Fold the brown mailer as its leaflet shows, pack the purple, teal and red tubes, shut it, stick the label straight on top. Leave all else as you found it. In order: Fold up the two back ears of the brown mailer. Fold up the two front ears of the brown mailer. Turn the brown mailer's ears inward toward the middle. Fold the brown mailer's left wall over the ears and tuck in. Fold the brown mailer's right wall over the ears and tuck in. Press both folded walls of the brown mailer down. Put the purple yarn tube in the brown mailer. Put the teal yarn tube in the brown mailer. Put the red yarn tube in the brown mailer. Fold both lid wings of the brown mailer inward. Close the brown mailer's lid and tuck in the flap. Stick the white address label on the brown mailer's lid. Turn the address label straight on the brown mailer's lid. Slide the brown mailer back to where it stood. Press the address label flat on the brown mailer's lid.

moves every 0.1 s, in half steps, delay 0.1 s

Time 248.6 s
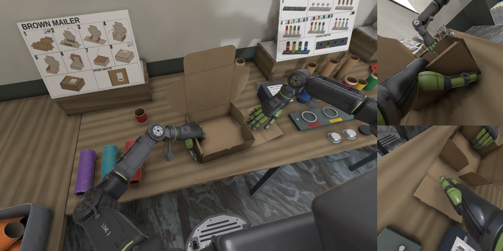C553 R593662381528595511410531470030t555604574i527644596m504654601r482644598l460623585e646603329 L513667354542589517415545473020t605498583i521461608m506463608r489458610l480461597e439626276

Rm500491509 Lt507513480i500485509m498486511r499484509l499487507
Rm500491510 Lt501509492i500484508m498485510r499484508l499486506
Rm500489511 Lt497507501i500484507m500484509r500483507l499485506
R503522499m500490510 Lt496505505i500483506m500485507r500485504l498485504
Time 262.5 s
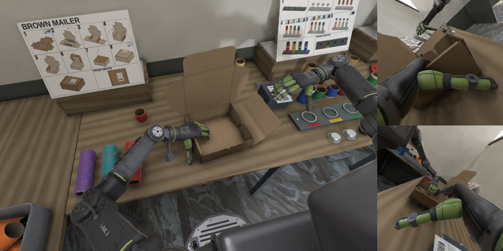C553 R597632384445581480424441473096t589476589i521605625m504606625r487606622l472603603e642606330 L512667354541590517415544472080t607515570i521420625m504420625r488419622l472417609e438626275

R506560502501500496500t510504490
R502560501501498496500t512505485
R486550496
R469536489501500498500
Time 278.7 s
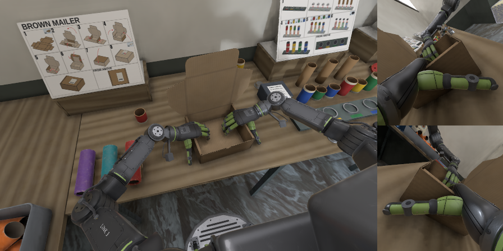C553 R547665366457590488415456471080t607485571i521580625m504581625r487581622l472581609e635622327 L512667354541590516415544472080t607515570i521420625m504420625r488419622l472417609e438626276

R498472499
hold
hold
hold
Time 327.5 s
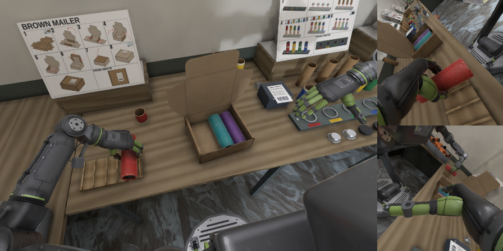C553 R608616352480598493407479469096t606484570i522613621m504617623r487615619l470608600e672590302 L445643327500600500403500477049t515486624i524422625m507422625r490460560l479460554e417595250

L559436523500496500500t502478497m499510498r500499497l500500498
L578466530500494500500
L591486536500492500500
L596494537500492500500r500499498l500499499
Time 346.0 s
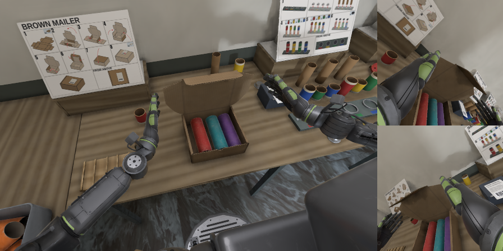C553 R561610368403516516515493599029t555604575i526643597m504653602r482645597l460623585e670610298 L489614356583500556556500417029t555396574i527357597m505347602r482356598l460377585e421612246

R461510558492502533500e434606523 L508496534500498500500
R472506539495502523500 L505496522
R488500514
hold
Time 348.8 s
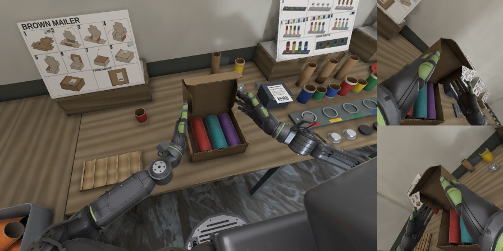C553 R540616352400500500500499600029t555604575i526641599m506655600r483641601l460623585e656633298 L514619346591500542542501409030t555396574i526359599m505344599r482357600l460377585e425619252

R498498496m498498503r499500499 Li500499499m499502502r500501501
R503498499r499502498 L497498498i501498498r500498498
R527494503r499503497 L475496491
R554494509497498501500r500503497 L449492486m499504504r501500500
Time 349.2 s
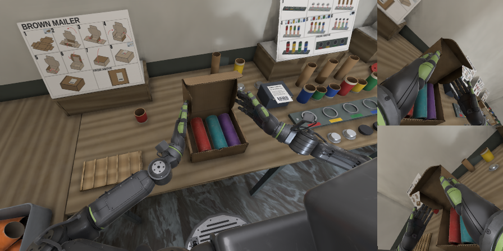C553 R544615353400500500500500600030t555604575i526643597m504654601r481644598l460623585e658632297 L510619345591500542542500409030t555396574i527357597m504345600r481355598l460377585e424618250

R567492515498494499500m498497503 L433488485501506498500i500499499m499505504r501499498
R571492523500492500500 L427488490501508498500m500502502
R569492526500492500500m500500499r501500500 L430492494500508500500m500499499r500500499
R564494526500492500500m501502498 L433494496499508502500
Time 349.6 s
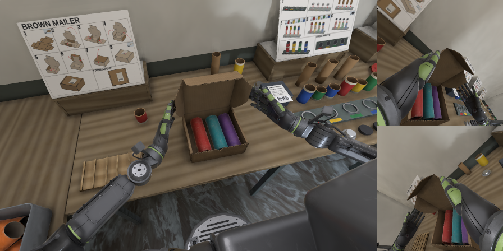C553 R559614357400500495495500600029t555604575i526643597m503652603r482645597l460623585e669619292 L494617343593500537537500407029t555396574i527356597m504347602r482355597l460377585e423617237

R565494529500492500500 L431494500500510500500e529552457
R570494532500490500500 L422490499500510500500e534556470
R556496525500492500500 L435492497500506500500e522534481
R527496510 L469494499e509512494
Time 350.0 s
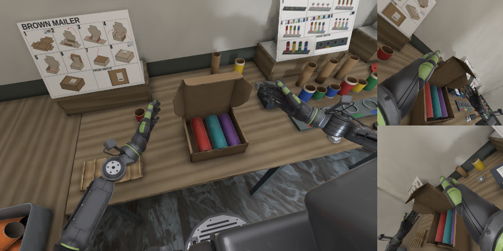C553 R571613363401500489489500599029t555604575i526643597m504654602r483645597l460623585e674607290 L481616342595501532532499405029t555396574i527356597m504347602r482356597l460377585e428625230

R506498502 L494496498503502499500e502504501
Le502502501
hold
hold
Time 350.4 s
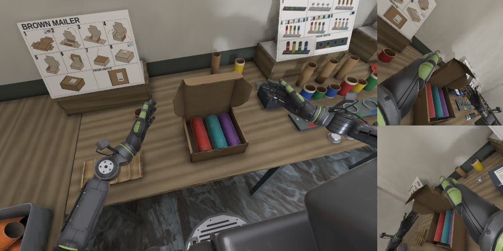C553 R572613363401500489489500599029t555604575i526643597m504654602r483645597l460623585e674607290 L480616342595500531531500405029t555396574i527356597m504347602r482356597l460377585e429626230

Rt504498501i500499502m500499501
Rt519481511i497491510m500477517r500491508l500499502
Rt521453530i492478520m500430522r502452523l501483513
Rt499425543i490469522m501400489r505409504l510440515
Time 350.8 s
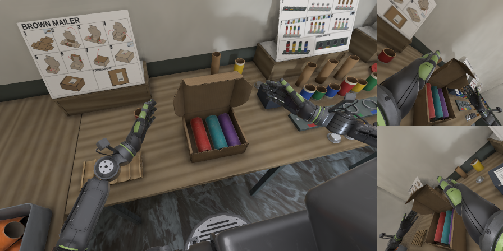C553 R572613363401500489489500599027t576574594i521628612m504604625r484613617l461612595e674607290 L480616342595500531531500405029t555396574i527356597m504347602r482356597l460377585e429626230

Rt456411539i492472516m502421458r507411465l518421485
Rt442429521m502462452r506448447l514441462
Rt459460504i499493503m501492475l512478464
Rt483481497l504498482 L500498500
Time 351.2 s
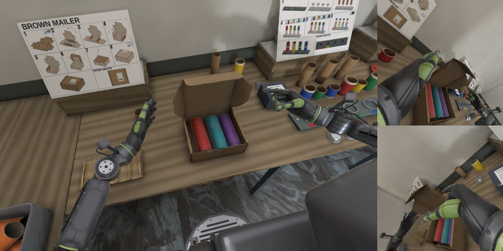C553 R572613363401500489489500599065t524495625i515606623m506544576r490541569l477539567e674607290 L480616342595500531531500405029t555396574i527356597m504347602r482356597l460377585e429626230

Rt491493498r500500497
Rt494497499l501500496
Lt504502501i500502502
Lt519518511i499509509m501506506r500508508l500502502
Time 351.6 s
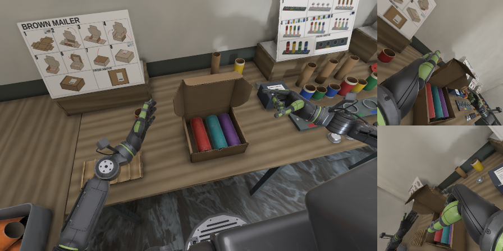C553 R572613363401500489489500599072t515488623i515606624m506544575r490540566l479539560e674607290 L480616342595500531531500405029t556396574i527357597m504347602r482356597l460377585e429626230

Lt522547529i498523520m501517515r502548523l502522515
Lt500575544i498531523m502532520r506591504l511562514
L501498498t457589539m502537516r507589465l517578484
Lt444571522i499512507m501526509r505552447l513556461
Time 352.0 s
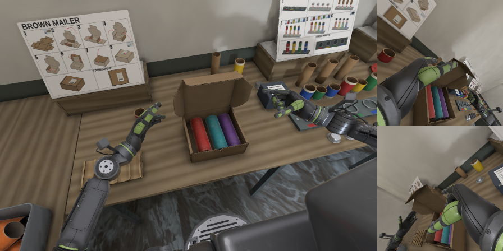C553 R572613363401500489489500599072t515488623i515605624m506544575r490540566l479539559e674607290 L480616342595500531531501405082t550483624i524388622m506385624r489455590l471454588e429626230

Lt458537506i499508504m500515503r502514464l510521465
Lt482518497l505502485
Lt490508498r500500497l502500494
R494500508500498500500t500512501i500489501 L501500510500502500500t494490500i500512502m500512500l501500496
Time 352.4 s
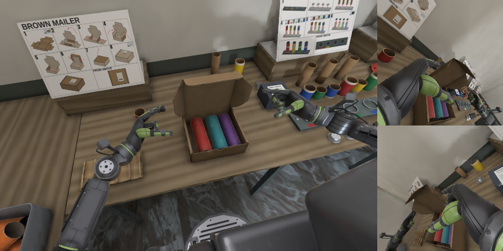C553 R572613363401500489489500599072t515488623i515605624m506544575r490540566l479539559e674607290 L480616342595500531531500405096t519510624i524394624m506394625r490460567l479461563e429626230

R486502524500494500500 L500500529500506500500i500516501m500512500r500500499
R482502538500490500500t500514501i500486501 L500502543500510500500i500514501m500511500
R481504543500490500500i500487500e477498552 L500504548500510500500i500510500m500512500
R480504542500490500500i500487500e476496551 L500502548500510500500i500511500m500512500
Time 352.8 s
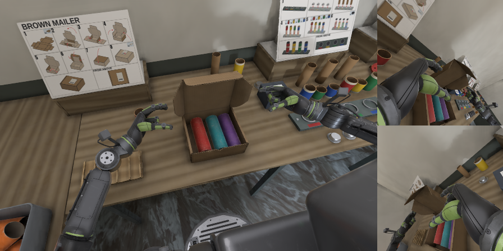C553 R568614371402499482482500598045t515504626i515586625m506544575r490540566l479539559e671608298 L480617351597500524524500403068t516496626i523413626m506411626r490460566l479461560e430629240

R479502539500490500500t500502498i500488500e474496550 L499500545502510501500t499499498i500510500m500512500
R479502539501490498500t500508499i500495500e472494549 L500500543502510501500t499493499i500505500m500510500
R479504539501490498500t500510500i500496500e471494548 L502504544500510500500t500491500i500505500m500505500
R479502539500492500500t500506500i500499500e467498546 L502502544500508500500t500490500m500504500
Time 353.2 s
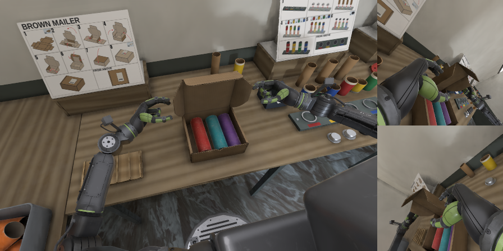C553 R563615380403500474474499597033t515512624i515578625m506544575r490540566l479539559e664607309 L481618362599500516516501401052t515489625i523422626m506422626r490460566l479461560e434632254

R480502537500492500500t500509500i501487499m500500498r500500499l500500499e467500543 L500502543500508500500t500499500
R478502536500490500500t500503500i500499500m500500499l501500500 L500500543502510501500t500493499i500506499m500506499r500499498l500499498
R477502538500490500500t500501500i499500500l500500501 L502500544502510501500t500499500i500501500m500501500r500499500l500500499
R479502539501490498500t500501500i499505500m500500501l500500501 L501500546499510502500t501490499i500504499m500504499r500500499l501500499
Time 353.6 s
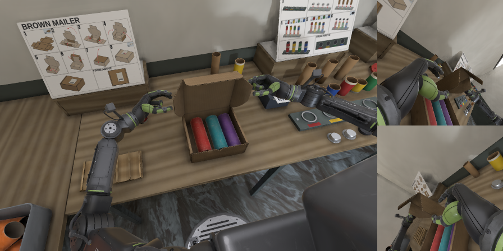C553 R558616388406500467467499594028t515516624i515574625m506544574r490540566l479539560e656607319 L481619371600500508508502400042t515484624i523426625m506426625r490459565l478461559e438633267

R479502539501492498500t500501500 L501502546499510502500t500499500i500497500m500497500r500500501l501500501
R477502538500492500500 L502502544502510501500
R477502538500490500500 L502500544502508501500r500500501
R483500529502492501500 L502500533500506500500
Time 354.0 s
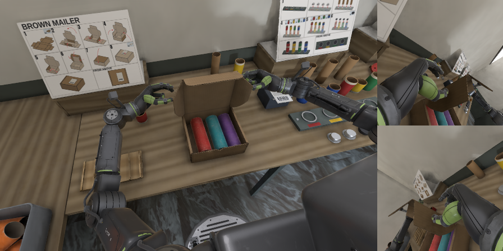C553 R554616397408500460460499592028t515517624i515576625m506544574r490540566l479539560e646608327 L482619381600500501501502400043t515482624i523424625m506424625r490459566l479461560e444629281

Rr500500501 L501498513
R500498500
hold
hold
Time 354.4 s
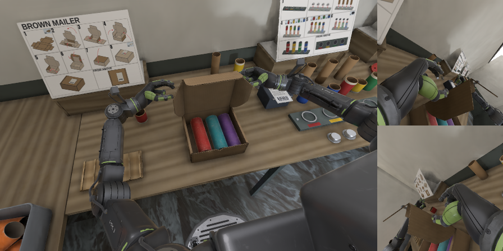C553 R553616398409500459459498591028t515517624i515576625m506544574r490540566l479539560e643608329 L482619382600500500500502400044t515483624i523424625m506424625r490460566l479461560e445628283

hold
R498498499
hold
R499498497
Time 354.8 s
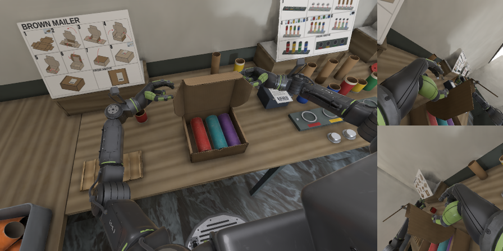C553 R553617398409500460460498591028t515517624i515576625m506544574r490540566l479539560e643608329 L482620382600500500500502400044t515483624i523424625m506424625r490460566l479461560e445628283

R499498497
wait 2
R494498479500496500500 L511498483500506500500
R487498462498490499500 L524500471500510500500
R480498458497486498500 L533500472497512501500
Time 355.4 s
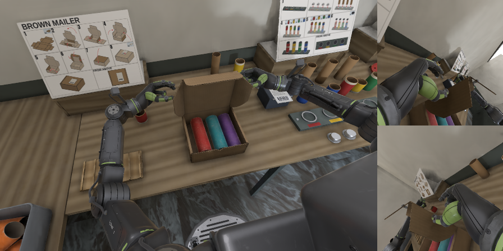C553 R552617394410500456456499590027t515517624i515576625m506544574r490540566l479539560e644608328 L484620379600500496496501400044t515483624i523424625m506424625r490460566l479461560e445630282

R474498463494486498500 L538498479494514498500
R468500469496486499500e484490513 L542500484497516498500e507496512
R465502470502486501500e481492514 L543502485500514500500
R473502468512488503500 L537504481512510503500
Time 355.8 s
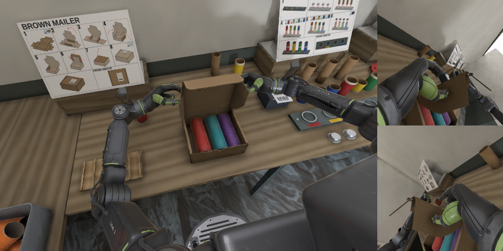C553 R545617386416499446446500584028t515517625i515576625m506544574r490540566l479539560e642607330 L494620375599500485485500401044t515483624i523424625m506424625r490460566l479461560e446630283

R484504463523492505500 L529506474523508505500
R497506462530496505500 L521506468529504507500
R504506462534500506500t499502500 L514508464533500508500
R505510463535500509500 L510510463536500507500t498499500
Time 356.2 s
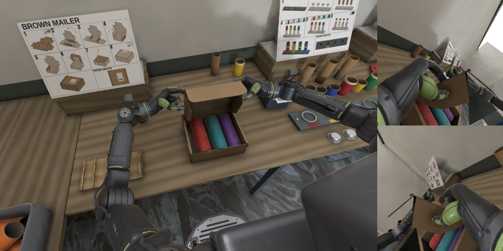C553 R544619379417509445445479580027t516517624i515576625m506544574r490540566l479539560e644610328 L497622368598509484482521404044t516483624i523424625m506424625r490460566l479461560e447634279

R504512464535500509500 L510512466536500507500t498499500
R505514467535500509500 L509514468536500507500
R505516467535500509500 L509518468535500509500t498498500
R505518467535500509500t498500500e505534477 L508520469536500507500
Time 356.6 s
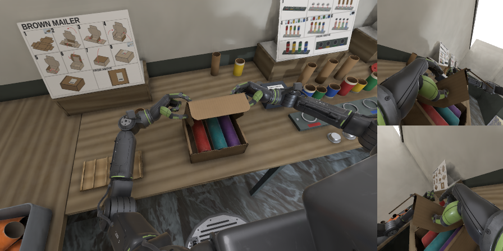C553 R546623373416516448446458573027t515518624i515576625m506544574r490540566l479539560e646615324 L498626362598517486480542411043t515482624i523424625m506424625r490460566l479461560e449639274

R507518468536500507500 L507520468536500507500
R508520469536500507500 L505520470536500507500
R510520471535500509500 L503520471536500507500
R508522474535500509500 L503524473534500506500t499501500
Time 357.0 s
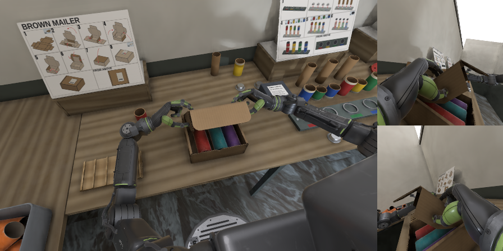C553 R548628367415526455450435557027t514518624i515577625m506544574r490540566l479539560e647621319 L499631356596526493477565428042t514481624i523424625m506424625r490460566l479461560e453644270

R507524476533500508500 L504526476533500508500e511512488
R504528479533498508500t500499500i500499501 L504528479533500508500t500501501
R503526481531498508500 L503528481532500507500t500501501
R501516488520500506500t501499500 L503518488521500504500
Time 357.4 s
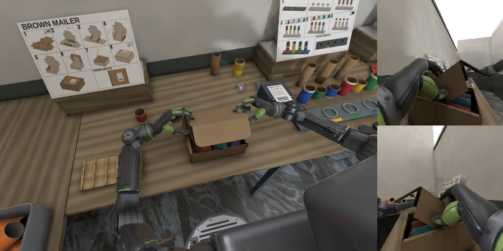C553 R549634363413531461453421540028t514517624i515577626m506544574r490540566l479539560e646626317 L500638352595532500474579445043t514482625i524423625m506424625r490460566l479461560e455647268

Ri500499500 Lt500501500
R498498496
hold
Lt501501500
Rt501501500 L498494499498500499500t501495500i500505500m500505500
L478470507494500498500
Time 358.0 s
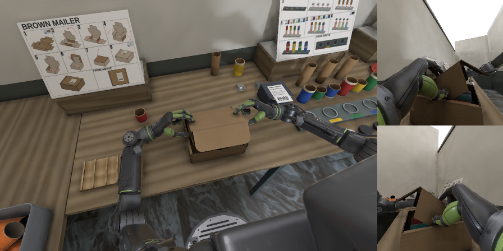C553 R549635363413532462454420539028t514517624i515576626m506544574r490540566l479539560e646626316 L500638352595533501473579446044t515483625i523424625m506424625r490460566l479461560e456647268

Ri500500499 L460446514489500498500t500494500i500501500m500505500
Rt501500500i500499499 L464442515494500508500t500494499i500497500m500505500
L479454510503502521500t500495499m500505500
Ri500498500 L493464503512504529500t500495500m500505500
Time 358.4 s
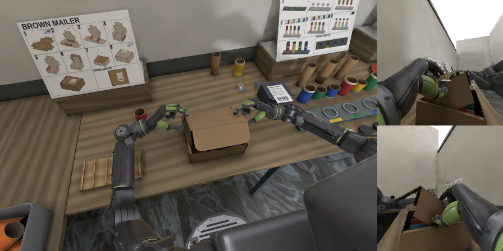C553 R548635363413532462454420539028t515518624i515577625m506544574r490540566l479539560e646626316 L493627355592539499467576443032t515475624i524425625m506432625r490460566l479461560e450641272

L503472499517504533500m500505500
L508476498520502532500t500497500m500505500
L508478498520504532500t500496500m500505500
Ri501498500 L508478498518504534500t500496500m500505500e477466513
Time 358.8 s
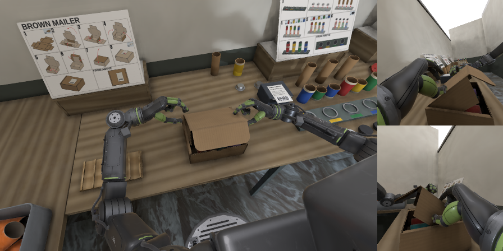C553 R548635363413532462454420539028t516518624i515577625m506544574r490540566l479539560e646626316 L494624356582557502450573453026t515472624i524424625m506437625r490460566l479461560e445635275

Ri501497500 L509476497518504534500m500505500
Rt500499500 L509476497518502534500t500496500m500505500
L508478498518502534500t500496500m500505500
Rt499499500 L509478497518504534500t500496500m500505500
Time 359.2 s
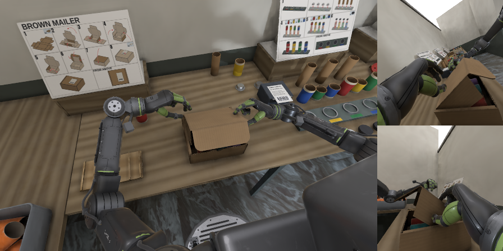C553 R548635363413532462454420539028t516518624i515577625m506544574r490540566l479539560e646626316 L495620356565576510431563464018t515467624i524424625m506443625r490460566l479461560e441628278

L509478497517504533500t500496500m500505500
Ri499497499 L514480497517504533500t500496500m500504500
L517484499516504534500t500496500
L533496505507502536500t500496500
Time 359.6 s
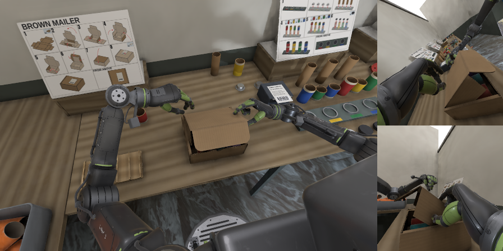C553 R548635363413531462454420539028t515517624i515576625m506544574r490540566l479539560e646626316 L497616356544588519416548474010t515462625i524424625m506449625r490460566l479461560e439621282

Ri500497500 L552510513497498537500t500496500
L566518517491496535500t500496499i500503500m500502499
L569520519490496534500t501489495i500507499m500506497r500500498l500500498
Rt500501501i501497500 L570522518488496536500t499498500i500505500m500501500r500501500l500500499
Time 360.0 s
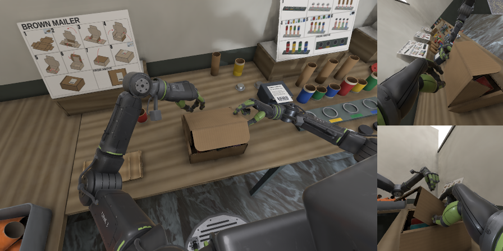C553 R548635363413532462454420539028t515517624i515576625m506544574r490540566l479539560e646626316 L507619359519597516407523472005t516458624i524426625m506449625r490460566l479461560e445615293

L565526514490496534500i500504500l500500501
L544538498495496523500i500503501r500500501l500500501
Rt499500500 L522544481499498509500i500504500m500500499
L505528482i500505500
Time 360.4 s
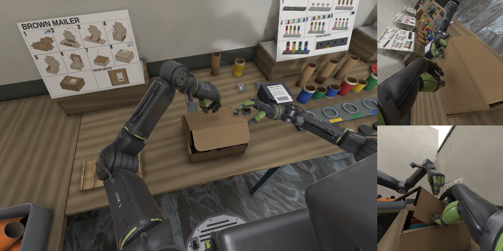C553 R549635363413531462454420539027t515518625i515576625m506544574r490540566l479539560e646626316 L519628360497599510405501469002t516458625i524432626m506449626r490460566l479461560e452613300

Ri500497500 L497508491i500505500
Li500504500m500501500
Li500505500
R502494501t500496499i500504500 L499502502i500506500
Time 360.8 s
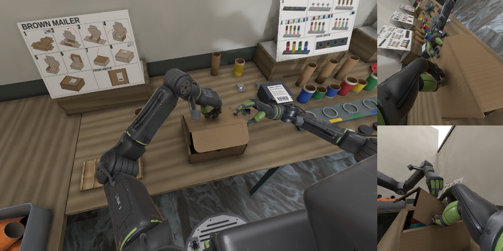C553 R549635363413532462454420539028t515517625i515575625m506544574r490540566l479539560e646626316 L519629359498599511405501469000t516457625i523436626m506448626r490460566l479461560e451614299

R513476516497500498500t500489499i500512500 L496510514i500506500
R526454527492500497500t500490500 L490520529i500506500
R528444516497502493500t500494500 L489526538i500506500
R526444493508506491500 L491526539i500506500
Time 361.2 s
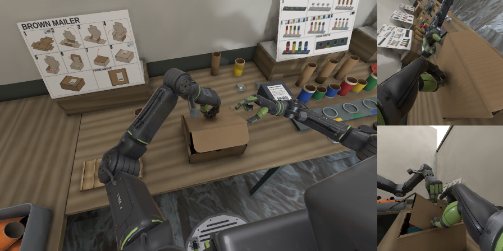C553 R553627366414533461452423542043t514507624i515586625m506544574r490540566l479539560e649621317 L517633365498599510405501469000t516457625i523445626m506449626r490460566l479461560e453614300

R519446464519508489500 L492524538t499498499i500501499m500502499
R511450443526510486500 L491522532t500495498i500501499m500503499r500500498l500500498
R508454433530512484500 L492514519
R506456432532512485500 L497504505r500500497l501500497
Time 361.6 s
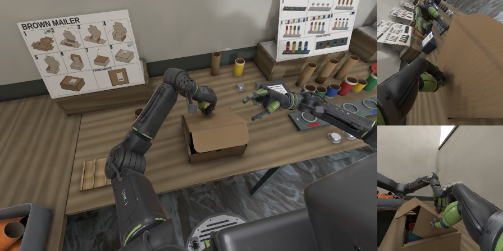C553 R556618359415545473447422533043t515507624i515586625m506544574r490540566l479539560e662611310 L516638372498599510405501469000t516457624i523447625m507449626r490460565l478461559e456614302

R505454434532510485500 Lr500500497l501499498
R505454434532510485500 L499498497l500499498
R507454435532510485500 Lr500499498
R504458436532510485500 Ll500500499
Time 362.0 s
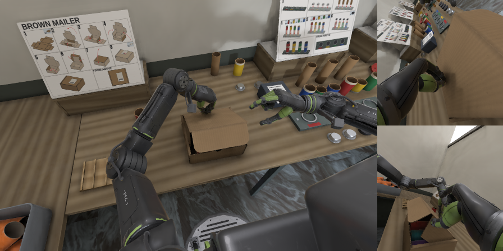C553 R558608343421561495439423518043t515507624i515586625m506544574r490540566l479539560e672599300 L516638373498599510405501469000t516457624i524447625m507449626r490460562l478460556e457614302

R492468440528510487500
R477478448521508490500
R462494467512504493500
R452506485
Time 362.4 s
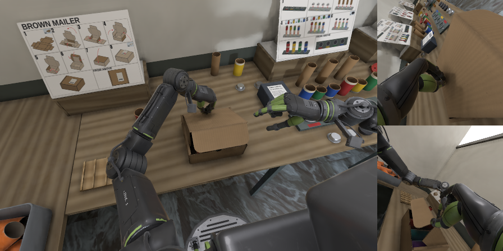C553 R554604334427567510434426510043t515507624i515586625m506544574r490540566l479539560e674592298 L516638372498599511405501469000t516457624i524447625m507449626r490459561l478460555e457614302

R448512492
R450514493
R451514491501500503500
R452512490
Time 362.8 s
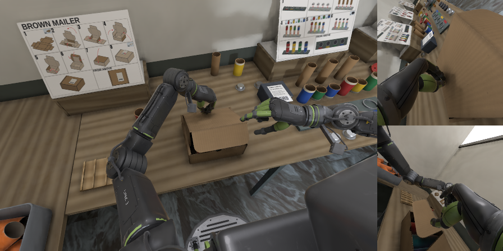C553 R545607333426567510434426510043t515507624i515586625m506544574r490540566l479539560e668593309 L516638373498599510405501469000t516457624i524447625m507449626r490459561l478460555e457614302

R452512490
R453514491
R452516492
R454516493
